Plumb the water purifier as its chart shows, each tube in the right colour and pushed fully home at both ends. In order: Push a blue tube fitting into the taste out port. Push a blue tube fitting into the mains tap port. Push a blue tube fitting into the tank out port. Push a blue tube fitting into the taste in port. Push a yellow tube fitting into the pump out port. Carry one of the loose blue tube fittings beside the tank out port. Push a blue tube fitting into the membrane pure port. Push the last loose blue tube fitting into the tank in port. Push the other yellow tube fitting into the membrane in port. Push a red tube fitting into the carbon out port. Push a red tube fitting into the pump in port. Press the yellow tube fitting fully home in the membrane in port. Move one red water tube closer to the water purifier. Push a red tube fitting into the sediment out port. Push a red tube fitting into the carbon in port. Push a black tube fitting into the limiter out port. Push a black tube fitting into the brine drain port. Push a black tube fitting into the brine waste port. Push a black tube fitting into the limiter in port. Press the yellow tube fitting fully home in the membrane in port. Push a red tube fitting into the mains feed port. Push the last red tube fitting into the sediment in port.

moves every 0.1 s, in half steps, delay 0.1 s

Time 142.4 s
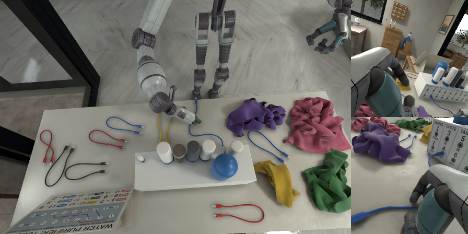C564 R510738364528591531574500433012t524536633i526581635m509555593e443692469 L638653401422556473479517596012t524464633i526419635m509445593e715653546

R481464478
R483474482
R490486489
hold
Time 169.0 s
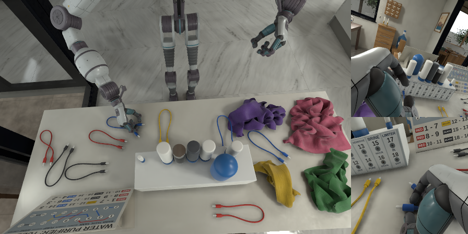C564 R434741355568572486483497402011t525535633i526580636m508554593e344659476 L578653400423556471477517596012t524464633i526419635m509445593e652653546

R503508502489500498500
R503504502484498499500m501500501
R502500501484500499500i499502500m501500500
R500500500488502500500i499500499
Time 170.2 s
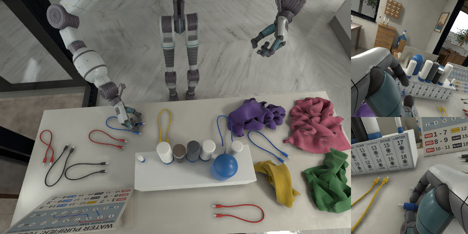C564 R435740358570571487493489401009t525538633i526581636m508555593e342654474 L578653400423556471477517596012t524464633i526419635m509445593e652653546

R496516502514500500500t497495502
R497516505509500501500
R496514507t497496502m500500501
R496514507503500499500t497495502
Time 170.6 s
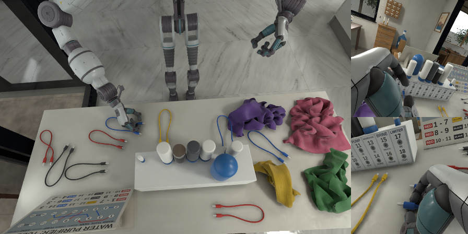C564 R435741358570571494493498400011t525537632i526581635m508555592e341646465 L578653400423556471477517596012t524464633i526419635m509445593e652653546

hold
Rm501499501
Rt498497501i500498499
Rt500502499i501496498m500500498
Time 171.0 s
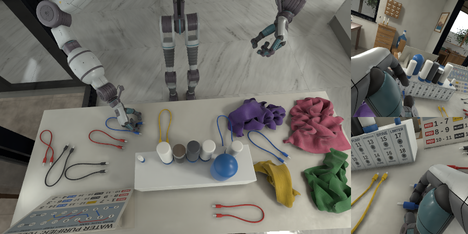C564 R435741358570571495494499400012t525535633i526581635m509554593e341645464 L578653400423556471477517596012t524464633i526419635m509445593e652653546

R494512506t501509497i502490496m500500496
R492506505t501516494i503484493
R494504501t501520492i503482491m500500496
R497504498t502517493i503485493m500500496
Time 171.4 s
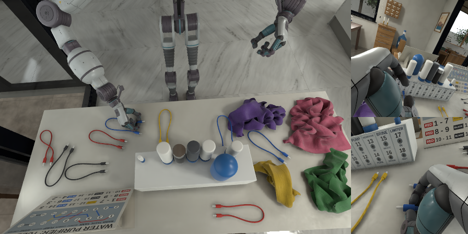C564 R435741358570571495494499400001t525542631i527573632m509555589e341644465 L578653400423556471477517596012t524464633i526419635m509445593e652653546

R496504495t501517492i503484492m500500496
Rt501518491i503483491m500500496
R498502499t501519490i500481490m500500496
R498502499t502520490i500481490m500500496
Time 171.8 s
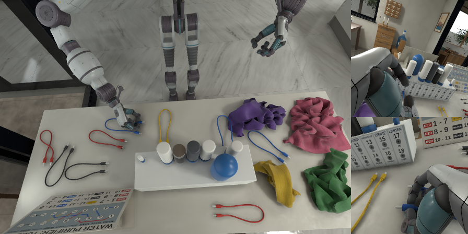C564 R434741357570571495494499400000t526543632i531572634m509555584e341644464 L578653400423556471477517596012t524464633i526419635m509445593e652653546

hold
Rt502520489m500501497
hold
hold
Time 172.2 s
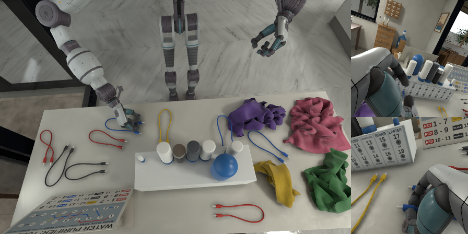C564 R434741357570571495493499400000t525544633i527572635m509556579e341644464 L578653400423556471477517596012t524464633i526419635m509445593e652653546

R499494502
R499482502
R499468502t502518490i504482489
R499458502t501514493i503485492m500500499
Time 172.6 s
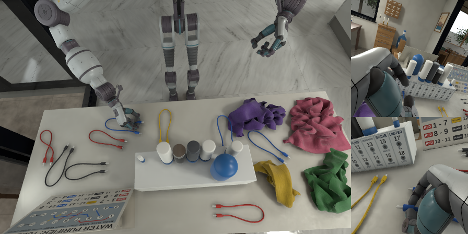C564 R434737357570571495493500400000t525544633i527572635m509556579e340642465 L578653400423556471477517596012t524464633i526419635m509445593e652653546

R500446500t501510495i502489494m500501498
R500438500t501508496i502491496
R502428501m501500500
R499418502t501509495i502490495m500499501
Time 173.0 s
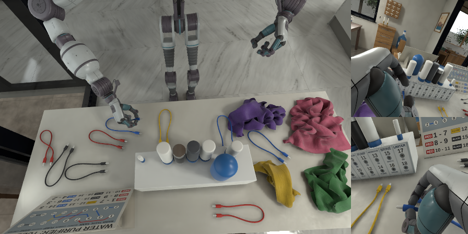C564 R434726357570571495493500400000t525544633i527572635m509557577e337636465 L578653400423556471477517596012t524464633i526419635m509445593e652653546

R499406502
R501400503t501512494i502489494e482428505
R502394501t501514493i502487493m500500501e483432508
R500392500t502516492i503485491
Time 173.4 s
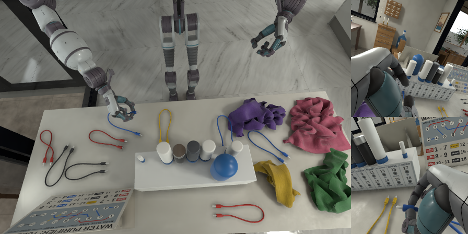C564 R434702357570571494493499400000t525543633i527572635m509556578e332620468 L578653400423556471477517596012t524464633i526419635m509445593e652653546

R502398504t502518490i503483489
R503390499t502520489i503481488
R500392500
R502394501t503522488i501479487
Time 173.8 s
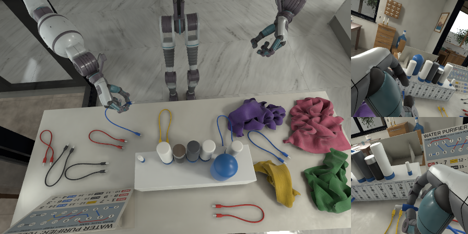C564 R434682357570571494492499400000t524544633i529572635m509556579e330613472 L578653400423556471477517596012t524464633i526419635m509445593e652653546

R507394500500498500500
R516396501502496501500
R532402502501496503500
R552412500501496506500e507486471
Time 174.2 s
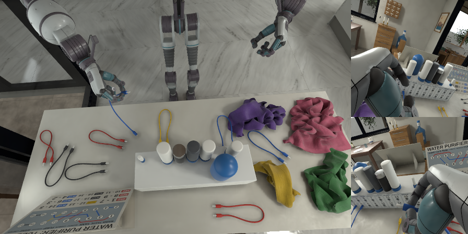C564 R437657358570571496494500400000t524544633i527572636m509556579e329607475 L578653400423556471477517596012t524464633i526419635m509445593e652653546

R574432500500496507500e512490451
R590450501500494507500e522500433
R600476503501492510500
R605490503501492510500
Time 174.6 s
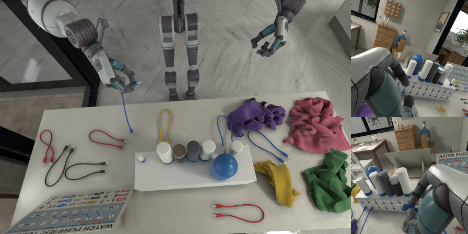C564 R453647358566575498497500400000t524544633i527572636m509556579e331606466 L578653400423556471477517596012t524464633i526419635m509445593e652653546

R605502503499494509500
R605506503499494509500
R606508506499492509500t504518491i504482489m500500499e555512407
R604506505498492511500t503514493i503485492m500501498e562506407
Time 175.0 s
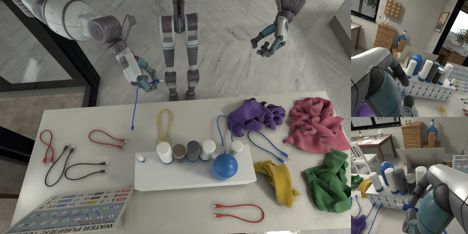C564 R478647359560580502504500400000t524544633i527572636m509556578e343611442 L578653400423556471477517596012t524464633i526419635m509445593e652653546

R599506504498494511500t502510495i502489494e563508412
R593506503499494509500t502509496e565508421
R582508503500494507500m500499501e562508430
R570504502500496507500e555504440
